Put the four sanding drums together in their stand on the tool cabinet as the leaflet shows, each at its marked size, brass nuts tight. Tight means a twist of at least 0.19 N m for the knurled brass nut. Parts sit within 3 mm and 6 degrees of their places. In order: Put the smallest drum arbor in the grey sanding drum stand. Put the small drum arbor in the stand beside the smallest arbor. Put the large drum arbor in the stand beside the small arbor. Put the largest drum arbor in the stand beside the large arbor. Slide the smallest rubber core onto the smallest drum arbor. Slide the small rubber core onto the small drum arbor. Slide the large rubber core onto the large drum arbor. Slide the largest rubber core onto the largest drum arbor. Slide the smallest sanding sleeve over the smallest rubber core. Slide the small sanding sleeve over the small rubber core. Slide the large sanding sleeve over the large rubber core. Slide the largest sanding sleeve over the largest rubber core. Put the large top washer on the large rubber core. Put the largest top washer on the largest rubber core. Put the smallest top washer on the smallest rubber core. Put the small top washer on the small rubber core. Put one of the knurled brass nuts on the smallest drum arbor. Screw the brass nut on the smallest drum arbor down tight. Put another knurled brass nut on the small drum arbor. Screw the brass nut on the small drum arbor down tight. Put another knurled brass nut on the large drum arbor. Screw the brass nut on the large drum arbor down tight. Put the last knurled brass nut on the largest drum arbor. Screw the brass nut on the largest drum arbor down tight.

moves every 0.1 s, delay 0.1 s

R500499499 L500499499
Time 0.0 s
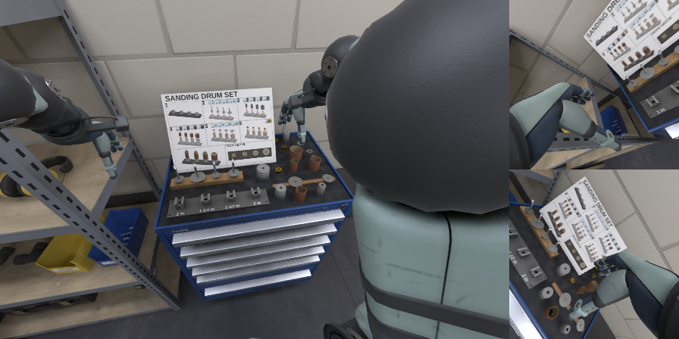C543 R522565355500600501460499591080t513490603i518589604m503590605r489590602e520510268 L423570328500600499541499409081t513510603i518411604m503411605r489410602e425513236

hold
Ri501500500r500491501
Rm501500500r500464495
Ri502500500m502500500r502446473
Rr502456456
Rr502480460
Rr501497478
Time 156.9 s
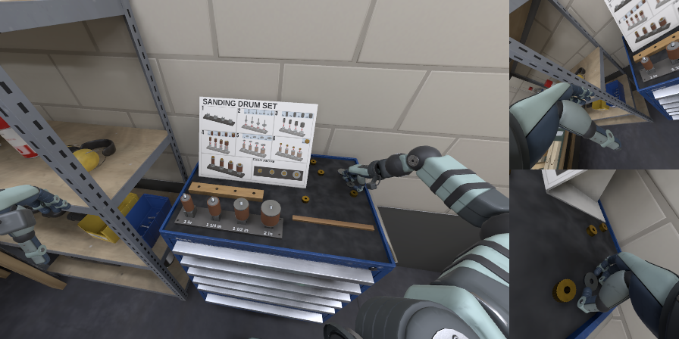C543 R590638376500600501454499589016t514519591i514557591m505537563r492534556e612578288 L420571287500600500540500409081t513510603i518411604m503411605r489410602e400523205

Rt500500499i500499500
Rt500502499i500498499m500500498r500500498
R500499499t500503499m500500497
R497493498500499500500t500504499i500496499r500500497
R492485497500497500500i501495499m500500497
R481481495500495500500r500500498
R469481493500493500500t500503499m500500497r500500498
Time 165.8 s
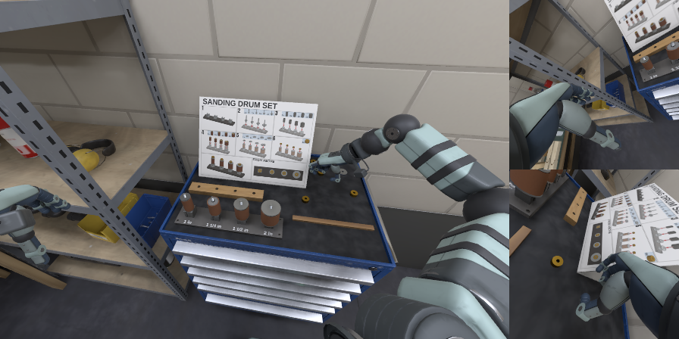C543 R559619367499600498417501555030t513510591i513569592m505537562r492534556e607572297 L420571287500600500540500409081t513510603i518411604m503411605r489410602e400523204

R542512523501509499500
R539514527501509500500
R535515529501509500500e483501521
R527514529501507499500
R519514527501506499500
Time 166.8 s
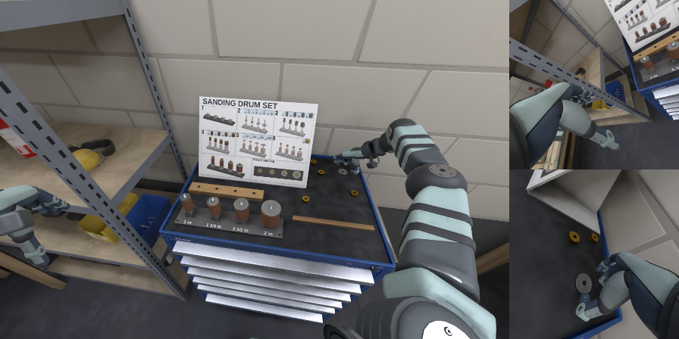C544 R588633394500600500433500574030t513510591i513569592m505537562r492534556e589573314 L420571286500600500540500409081t513510603i518411604m503411605r489410602e401523204

hold
hold
hold
R498498498
R497498497
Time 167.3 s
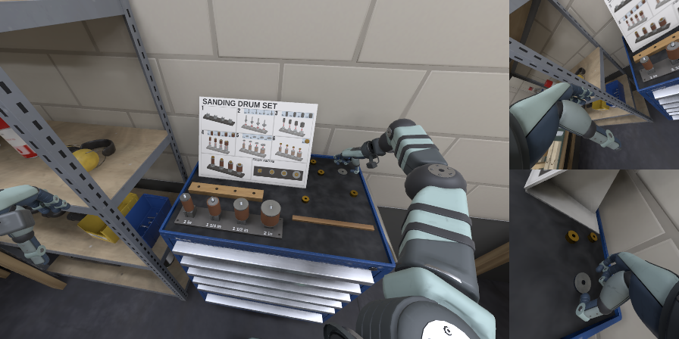C544 R589633394500600500433500574030t513510591i513569592m505537562r492534556e589573314 L420571286500600500540500409081t513510603i518411604m503411605r489410602e400523204

hold
hold
hold
hold
R499505498
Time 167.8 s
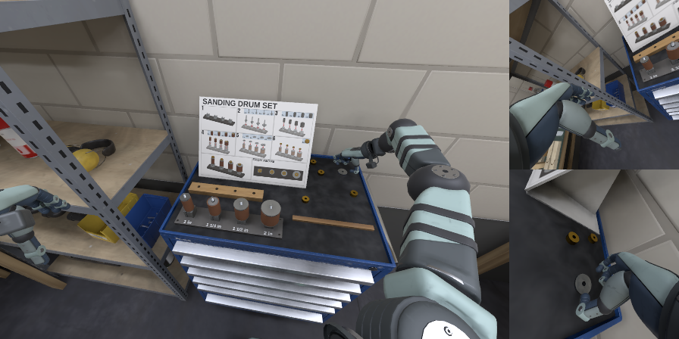C544 R588633393500600500433500574030t513510591i513569592m505537562r492534556e590573313 L420571286500600500540500409081t513510603i518411604m503411605r489410602e400523204

R500511498
R501512498
R500509498
R499504498
R499501498
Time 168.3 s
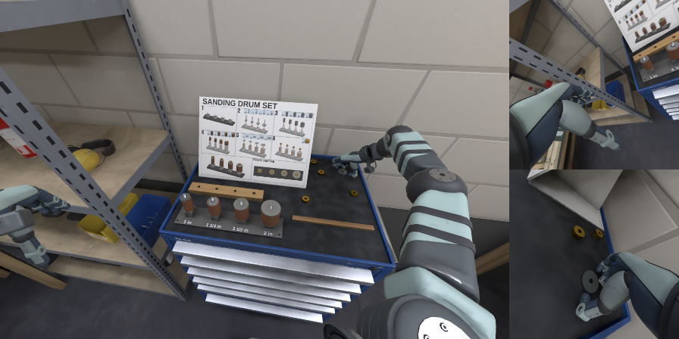C544 R588638393500600501433499574030t512510591i513568592m505537562r492534556e591575313 L420571286500600500540500409081t513510603i518411604m503411605r489410602e400523204

hold
Rt501501500
Ri500498500
Rt501504500i501495500
Rt501505500
Rt501506500i501495500
Ri501495500
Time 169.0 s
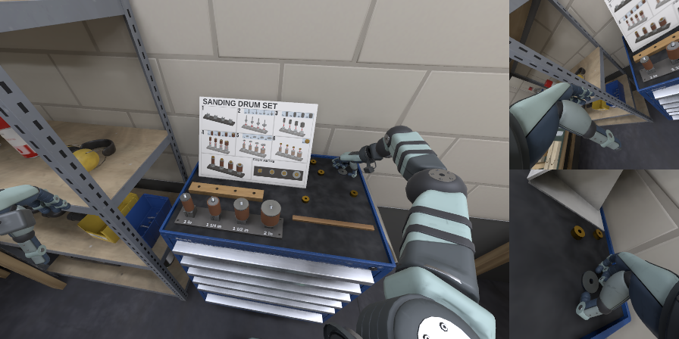C543 R588638394500600501433499574026t513512591i513565591m505537562r492534556e591575313 L420571287500600500540500409081t513510603i518411604m503411605r489410602e400523204

Ri500495500
Ri500495501
Rt500502500i499500501
Rt500499500i500499500r500500499
Rt500502499i501497499m500500497r500500497
R500500497
R498494494500499499500t500504499i501495499
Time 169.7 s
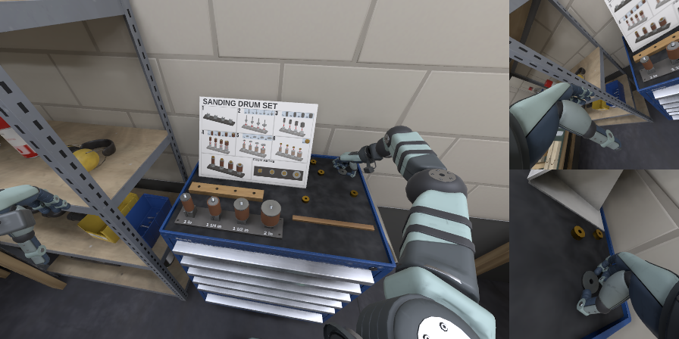C543 R588638394500600501433499574020t513516591i514560591m505537562r492534555e591576313 L420571286500600500540500409081t513510603i518411604m503411605r489410602e400523204

R496488490500498500500m500500497r500500498
R489484482500497500500i500495499r500500498
R481481473500496500500m500500497r500500498
R473479469500495500500t500503499m500500497r500500498
R466478468500494500500
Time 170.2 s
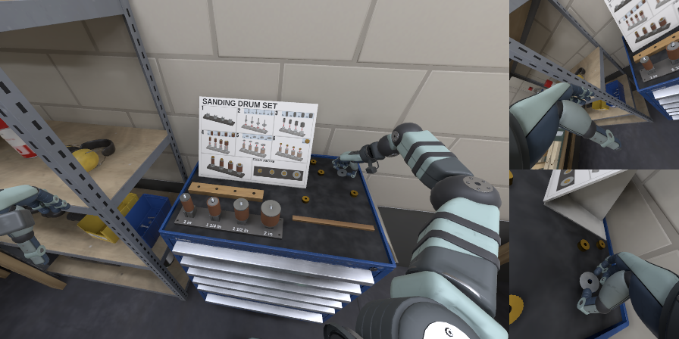C544 R582631384500600500429500571018t514517591i514560592m505537557r492534551e603573301 L420571286500600500540500409081t513510603i518411604m503411605r489410602e400523204

R460479470500493500500
R457480472500492500500i501494498m500501499r500501498
R455481474499492500500
R454482476499492500500
R453483477500491500500
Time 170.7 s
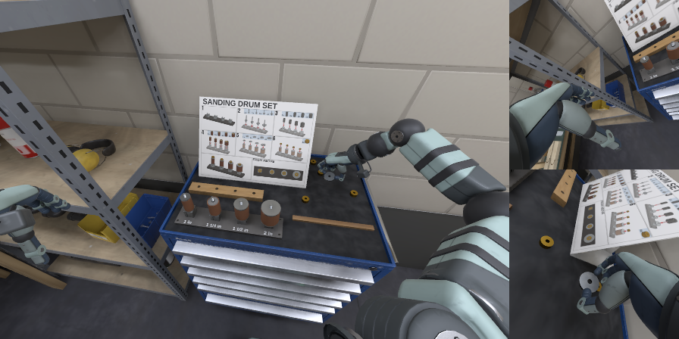C543 R560620369501600500421500561019t514517591i514559592m505538554r492535548e607573296 L420571287500600500540500409081t513510603i518411604m503411605r489410602e400523204

R453483478500491501500
R452484479500491501500e490494512
R452485480500492500500e487493515
R451486481499492500500e484492518
R450486482499491501500e480491520
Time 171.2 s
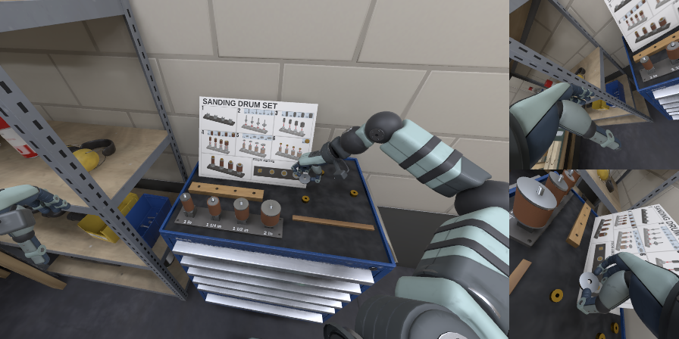C543 R534612358501600501412500547019t514517591i514559592m505538554r492535548e601569303 L420571287500600500540500409081t513510603i518411604m503411605r489410602e400522204

R450487482500491501500
R450487483500492500500
R450487483500492500500
R450489484500492500500
R449490484500492501500e465490520
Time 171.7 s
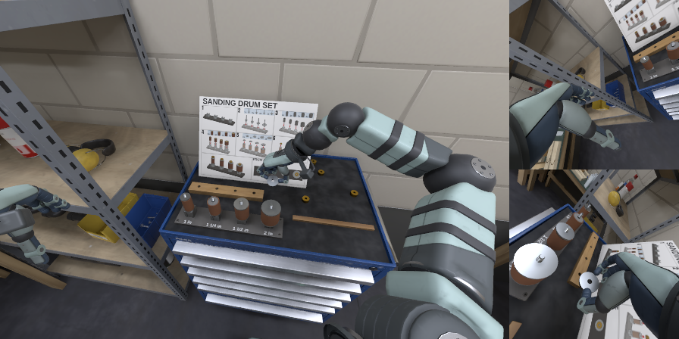C543 R507605348501600500405501532019t514517591i514559592m505538554r492535548e587562314 L420570286500600500540500409081t513510603i518411604m503411605r489410602e401522204

R449490485500492501500e463491519
R450492485500493500500e460490517
R450494485501493500500e459490514
R455497485501494501500e462494511
R462500487500496501500
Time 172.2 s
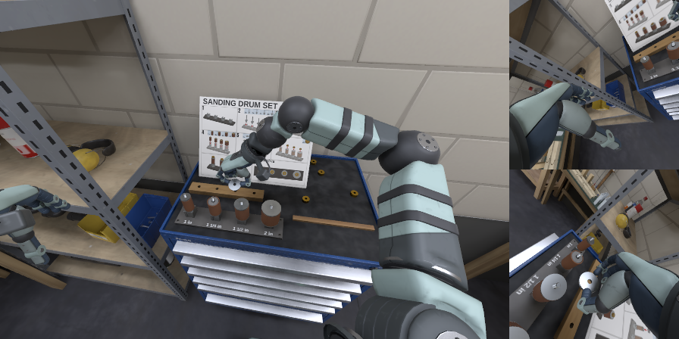C544 R479602340501600500402501518019t514517591i514559592m505538554r492535548e566557322 L420571286500600500541500409081t513510603i518411604m503411605r489410602e401522204

R472504490500497500500
R482506492500497500500
R492504495
hold
R501499499
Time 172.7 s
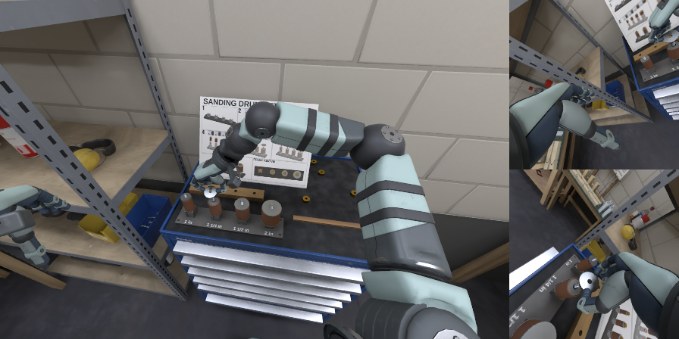C543 R468604336501600500401501514019t514517591i514559592m505538554r492535548e558557323 L421571286500600500540500409081t513510603i518411604m503411605r489410602e401523204

hold
hold
hold
R502500500
hold
hold
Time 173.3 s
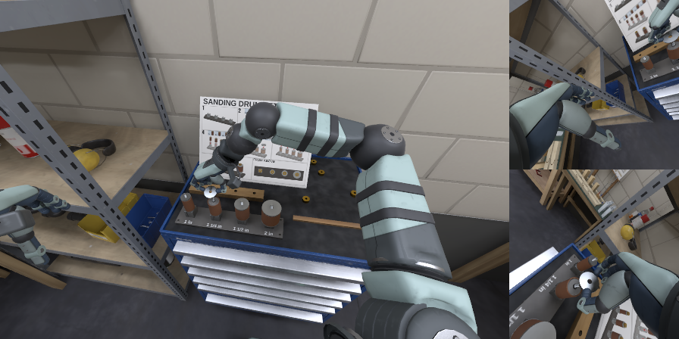C543 R468604336500600500401500514019t514517591i514559592m505538554r492535548e558557323 L421571286500600500540500409081t513510603i518411604m503411605r489410602e401523204

hold
R502503499494500501500
R503506499488500502500
R503508499488500502500
R502509499492500502500
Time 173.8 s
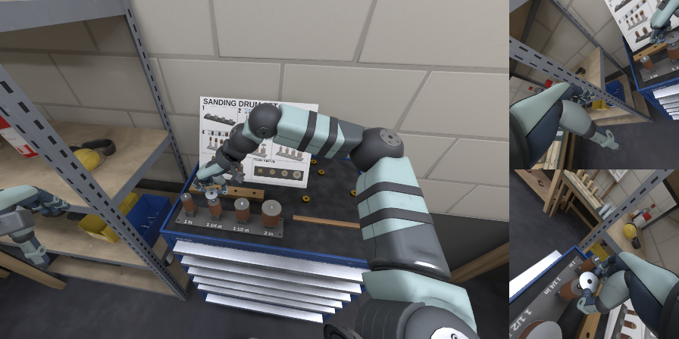C543 R469606336498599487401500514019t514517591i514559592m505538554r492535548e559560324 L420571286500600500540500409081t513510603i518411604m503411605r489410602e401523204

R501511498496500501500
R501512498
R501511498
R501509499
R501505499
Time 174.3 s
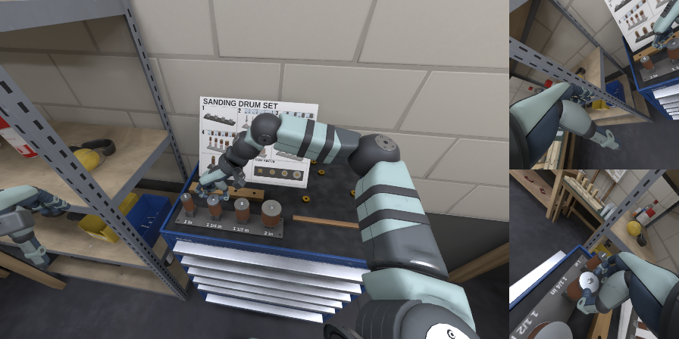C543 R469612335498599483401500513019t514517591i514559592m505538554r492535548e560563325 L421571286500600500540500409081t513510603i518411604m503411605r489410602e401523204

hold
R500500499
hold
hold
R501499499t499502499i501496499
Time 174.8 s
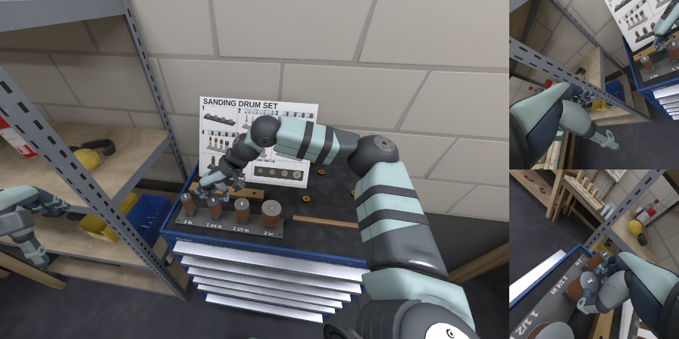C543 R469613335498599483401500514019t514517591i514559592m505538554r492535548e560563325 L421571286500600500540500409081t513510603i518411604m503411605r489410602e401523204

R501498499t499501500i500498500
Rt500499500i500501500
hold
Rt500498500
Rt500498500i500503500m500500501r500500501
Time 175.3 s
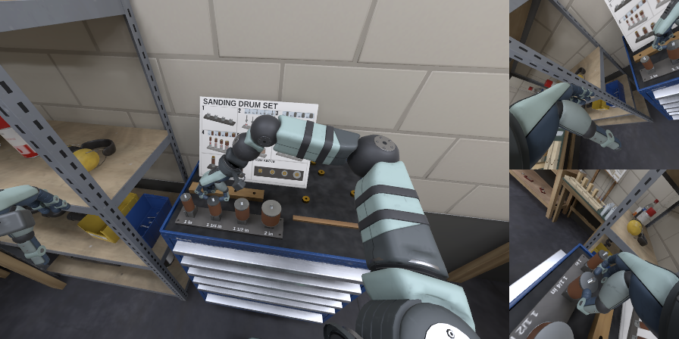C543 R469613335498599483401500514020t514516591i514560592m505538554r492535548e560563325 L421571286500600500540500409081t513510603i518411604m503411605r489410602e401523204

R501499499t499495500i499506500m500499504r500499504
R501497499t499494500i499508500m500499506r500499505
R501491499t499496500m500499506r500499505
R504486500501500500500e500496499
R515488502m500500502r500500502e508499498
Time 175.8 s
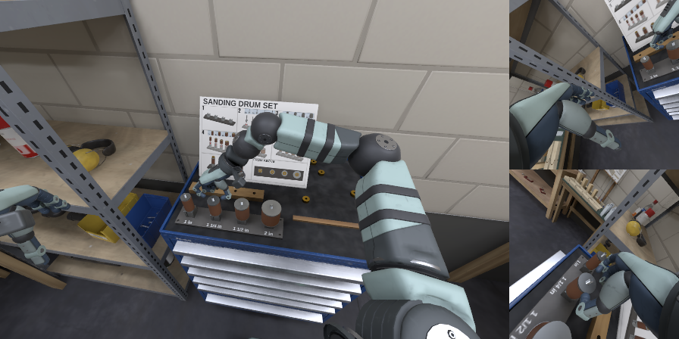C544 R469610335498599484401500514029t513510591i513568592m505536560r492534554e560562325 L420571286500600500540500409081t513510603i518411604m503411605r489410602e401523204

R528493505501499500500m500500501
R538498508502499500500m500500501
R545503510503499500500
R547506511503498499500r500500501
R547508511503498499500
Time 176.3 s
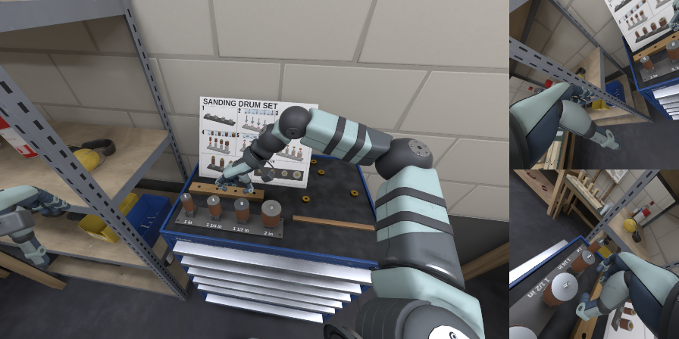C543 R489609341498599488401500512030t512510591i513569592m505536562r492534555e576563320 L420571286500600500540500409081t513510603i518411604m503411605r489410602e401523204

R546510511503499499500
R546511511503499500500e529511485
R545512510503498500500e526511485
R545513510503498499500e522510486
R545513510503498499500
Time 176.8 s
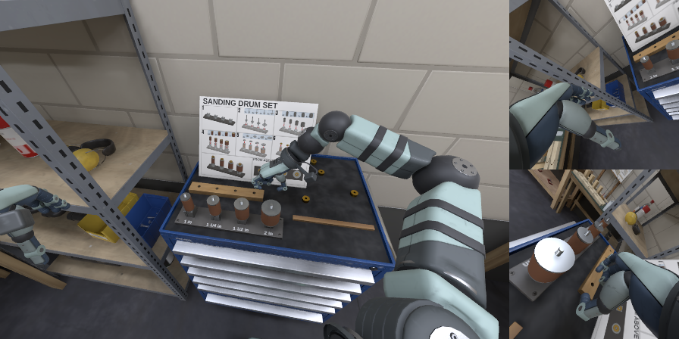C543 R512615348499600493400499509030t512510591i513569592m505536562r492534556e590567313 L420570286500600500540500409081t513510603i518411604m503411605r489410602e401523204

R544515510503498499500
R543516510503499499500
R541517509502499500500
R536517508502499500500
R529516506502499499500
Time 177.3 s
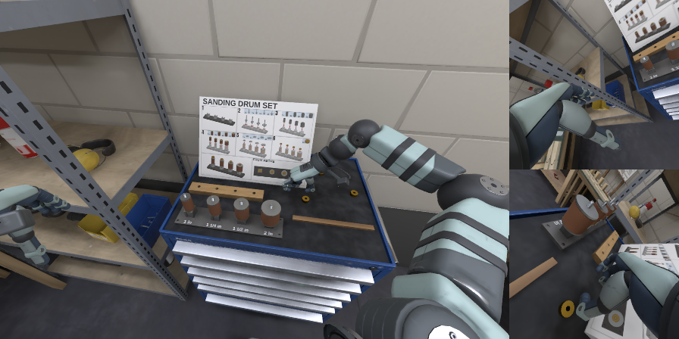C543 R538625355499600499400499506030t512510591i513569592m505536562r492534556e601572304 L420571286500600500540500409081t513510603i518411604m503411605r489410602e400523204

R520515504
R512514502
R505508500501500500500
hold
hold
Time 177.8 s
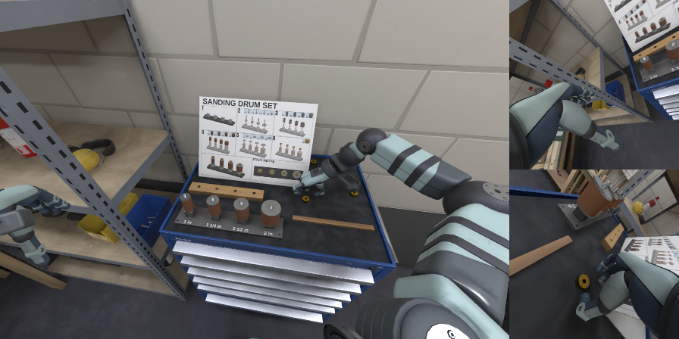C544 R544631357500600500400500505030t512510591i513569592m505536562r492534556e602573303 L420571286500600500540500409081t513510603i518411604m503411605r489410602e400523204

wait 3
R499499499
R498499499
hold
R499499498
hold
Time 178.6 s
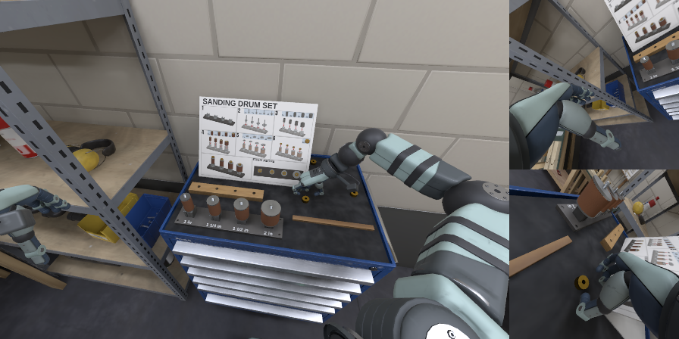C543 R543631357500600500400500505030t512510591i513569592m505536562r492534556e602573303 L420571286500600500540500409081t513510603i518411604m503411605r489410602e401523204

hold
R499507498t501505499i500496499
R499515498t501503499i500498499
R499515498t501505499i501496499m500500498r500500498
R500512498t500502500i500498500m500500501r499500500
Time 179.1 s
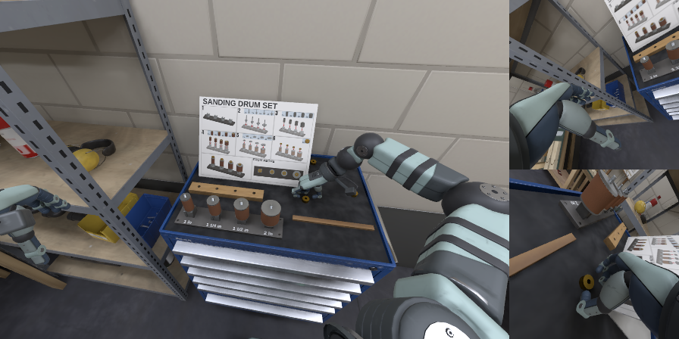C543 R543636356500600500400500505025t513514590i513566591m505536562r492534555e602574303 L420571286500600500540500409081t513510603i518411604m503411605r489410602e401522204

R500506498t499500500m500500501
Rt500502500i500497500m500500499r500500499
Rt501500500i500499500m500501500r501500500
Rt500501500i500498500m500500499
Rm500500501r500500501
Rt500503500i500495500
Rt501504500
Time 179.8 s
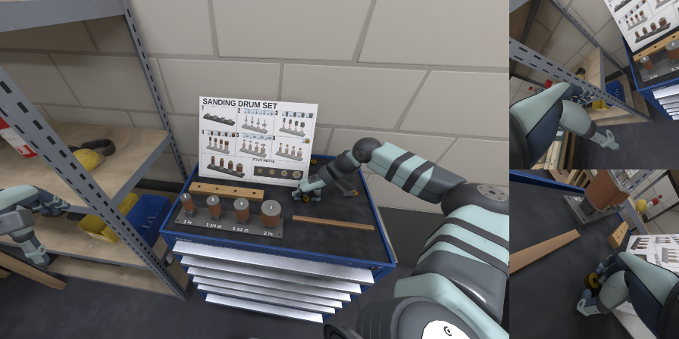C543 R543638356500600500400500505020t513516590i514561591m505537562r492534555e602575303 L420571286500600500540500409081t513510603i518411604m503411605r489410602e401523204

Rt501504500i500495500
Rt501503500i501496500
Rt500503500i500496500
Ri500495500
Rt500503500i500500501
Rt500501499i500498499
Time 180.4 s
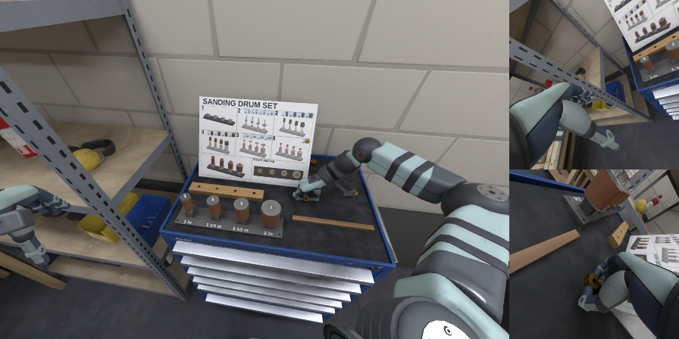C543 R543638356500600500400500505012t514521591i514555592m505537562r492534555e602575303 L420571286500600500540500409081t513510603i518411604m503411605r489410602e401523204

Rt501504498i501495497m500500498r500500498
R499499499t501506497i502492496m500500497
R497492498i501493497r500500497
R493484498500499500500t500507498i501491497m500500497
R484480496500498500500r500500498
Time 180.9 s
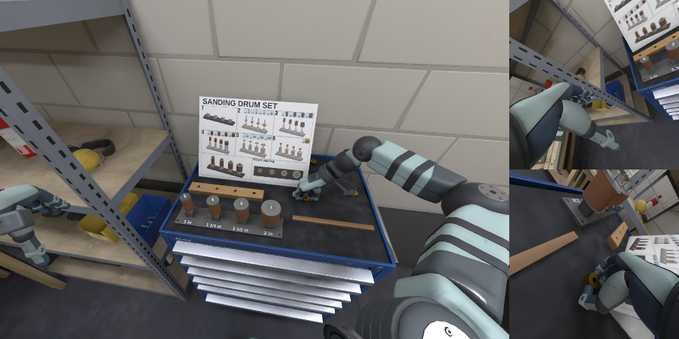C544 R542636356500600500400500505011t515522590i515555591m505537559r492534553e602575303 L420571286500600500540500409081t513510603i518411604m503411605r489410602e400522204

R473478494500498500500m500500497r500500498
R463477493500497500500r500500498
R455477492500496500500e483492517
R452478491500497500500m500500498r500500498e477494519
R451479491500497500500
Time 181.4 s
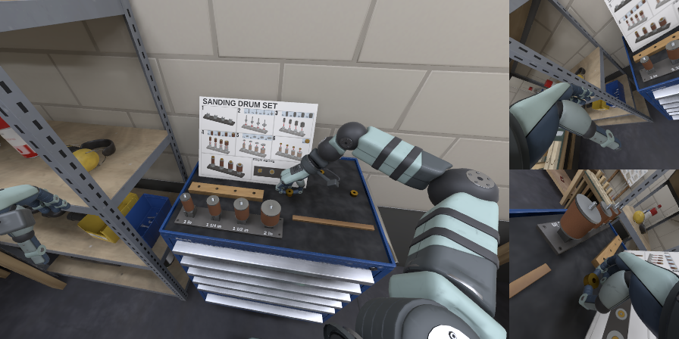C543 R524624353500600500400500500010t514522591i514555592m505537556r492534550e596570308 L420571286500600500540500409081t513510603i518411604m503411605r489410602e401522204

R451480490500496500500
R451481490500495500500t500507497m500501498r500501498
R451481490500496500500
R451481491501496501500
R450483491501496501500e461491515
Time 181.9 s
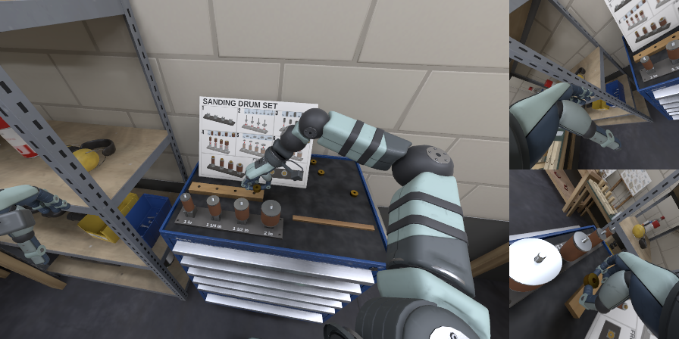C544 R497613347500600500400500492011t514522591i514555592m505538553r492535548e581565318 L420571286500600500540500409081t513510603i518411604m503411605r489410602e401522204

R450484490500496500500r500501499e457491514
R450485490500496500500e455490511
R450485491500496501500
R451486490500496501500
R452488490500496500500
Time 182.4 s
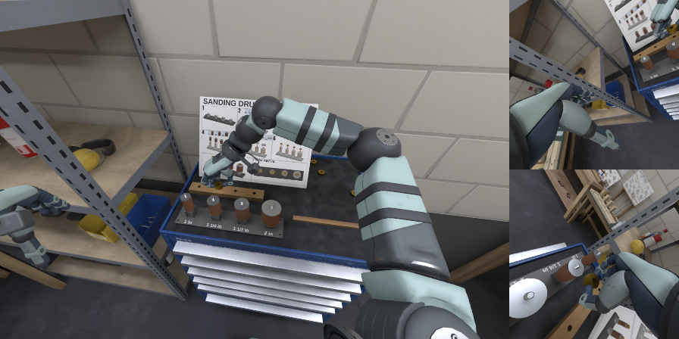C544 R467604342500600500401500484011t514522591i514555592m505538553r492536547e553557324 L421571286500600500541500409081t513510603i518411604m503411605r489410602e401522204

R456492491500497500500
R462495492
R472500494501499501500
R482505496
R492504498500499500500
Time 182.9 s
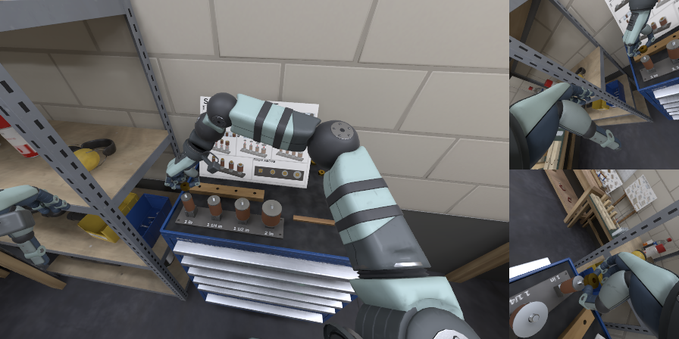C543 R448604338500600500402500480011t514522591i514555592m505538553r492536547e535555322 L421571286500600500540500409081t513510603i518411604m503411605r489410602e401523204

hold
hold
hold
hold
hold
R502500499
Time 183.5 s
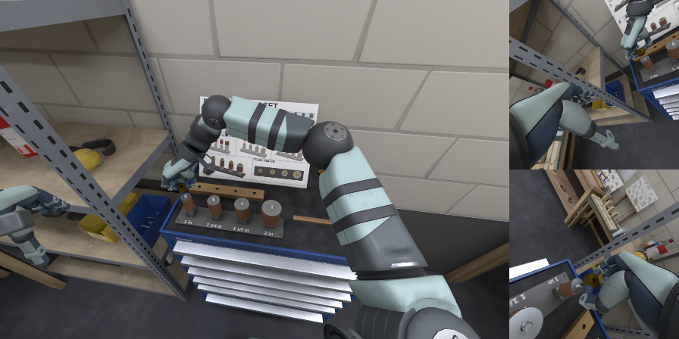C543 R447604338500600500402500479011t514522591i514555592m505538553r492536547e534555322 L421571286500600500540500409081t513510603i518411604m503411605r489410602e401523204

R503500499
hold
R502499499
hold
hold
R501504500e497508502
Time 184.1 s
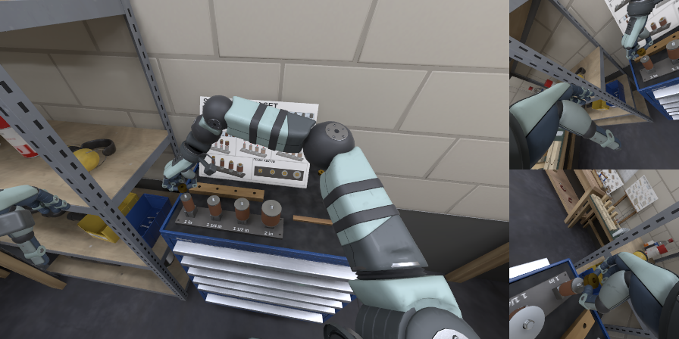C543 R448604338500600500402500479011t514522591i514555592m505538553r492536547e534555322 L421571286500600500540500409081t513510603i518411604m503411605r489410602e401523204

R500508500e497509502
R500509500
R501507499
R501508498
R501508499
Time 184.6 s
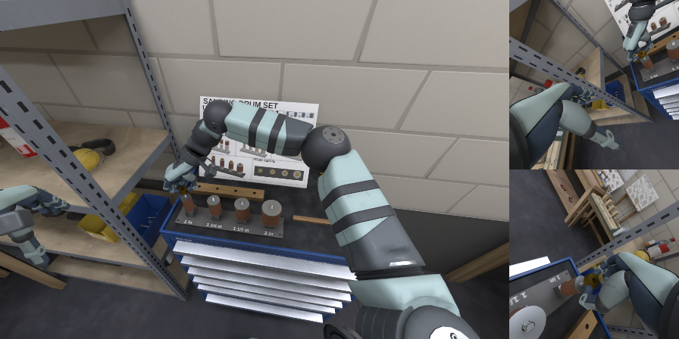C544 R448608338500600500402500479011t514522591i514555592m505538553r492536547e534558323 L421571286500600500540500409081t513510603i518411604m503411605r489410602e401522204

R501507499
R502506499
hold
hold
hold
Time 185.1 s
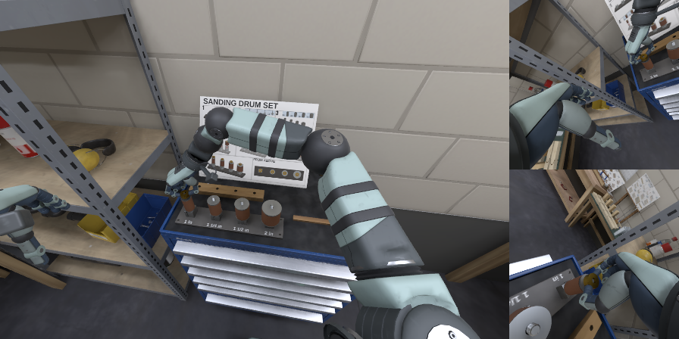C544 R447611338500600500402500479011t514522591i514555592m505538553r492536547e535559324 L421571286500600500540500409081t513510603i518411604m503411605r489410602e401522204

hold
R502500500500521500500t500508497i502490495
R502500500501542499500t500509496i502489494
R503500500501549499500e503502501
R503500500500549500500
R501500499500550500500
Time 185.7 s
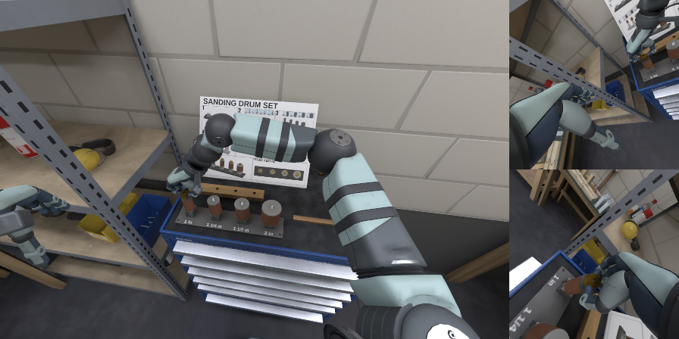C543 R448611339501600500404500529011t514522591i515555591m505538553r492536547e538560325 L421571286500600500540500409081t513510603i518411604m503411605r489410602e401522204

R501500498501550499500e464469482
R501500498501549499500e454458471
R502500498500550499500e446461461
R502500498500550499500e441472454
R502500498500547500500e444485453
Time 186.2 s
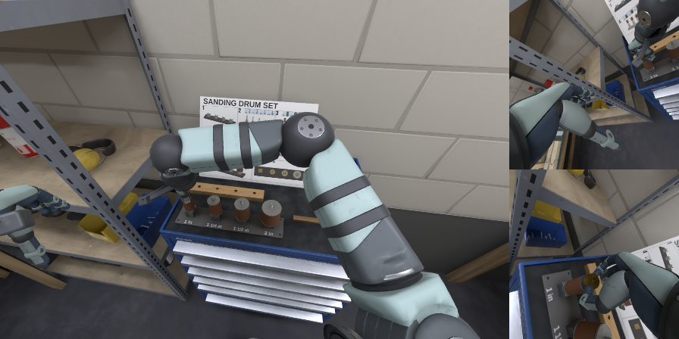C543 R448611339500600500467500594011t514523590i515555591m505538553r492536547e518545313 L421571286500600500540500409081t513510603i518411604m503411605r489410602e401522204

R502500498501529500500
R502499499501510500500
hold
hold
hold
